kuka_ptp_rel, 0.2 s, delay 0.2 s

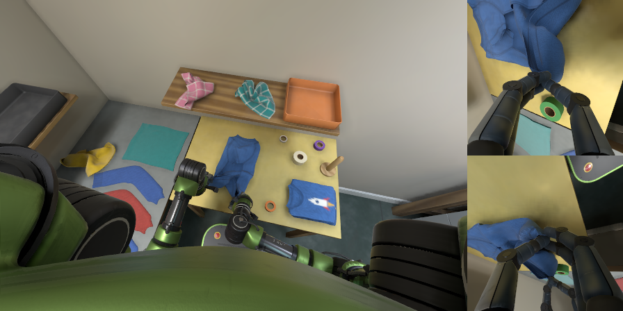R joints -73 -22 113 -55 -84 -67, 286 22 49, 34 24 -91, -84 50 -19, 0, tips 0 -1 141, 12 6 145, -12 4 143. L joints -11 -23 126 0 -113 -4, 352 160 84, 47 -15 -87, -84 22 -50, 0, tips 0 3 145, 12 0 145, -12 -7 148. Torso joints 670. Base. Camera 94 8 876, 45 6 -89, 13 -99 0

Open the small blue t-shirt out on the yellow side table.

R: PTP_REL {A1 -0.42, A2 0.15, A3 0.22, A4 0.31, A5 -0.67, A6 -2.67}
L: PTP_REL {A1 1.15, A2 -1.62, A3 0.57, A4 -3.75, A5 2.23, A6 -9.53}
